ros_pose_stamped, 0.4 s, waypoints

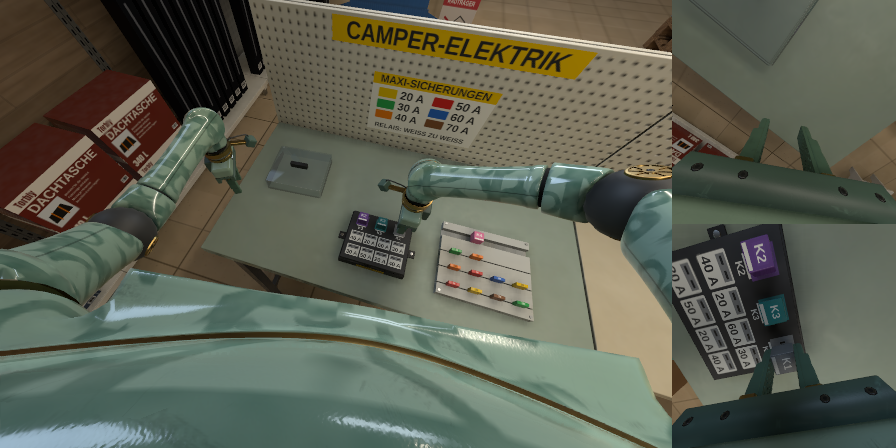R 438 -122 67, 0 1 -100, 99 -13 0, 27. L 482 383 96, 0 0 -100, -93 -37 0, 40. Base. Camera 82 11 686, 47 8 -88, 17 -99 0
right_pose: {position: {x: 0.4381, y: -0.1224, z: 0.0672}, orientation: {x: -0.753, y: -0.658, z: -0.006, w: 0.004}}
right_gripper: {position: 0.0268}
left_pose: {position: {x: 0.4818, y: 0.3833, z: 0.0964}, orientation: {x: 0.827, y: -0.562, z: 0.000, w: 0.000}}
left_gripper: {position: 0.0402}
base: {forward: 0.0000, left: 0.0000, turn_left: 0.000}

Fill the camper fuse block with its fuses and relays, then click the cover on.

right_pose: {position: {x: 0.4379, y: -0.1227, z: 0.0646}, orientation: {x: -0.753, y: -0.658, z: -0.006, w: 0.003}}
right_gripper: {position: 0.0010}
left_pose: {position: {x: 0.4816, y: 0.3835, z: 0.0963}, orientation: {x: 0.827, y: -0.562, z: 0.000, w: 0.000}}
base: {forward: 0.0000, left: -0.0001, turn_left: 0.000}
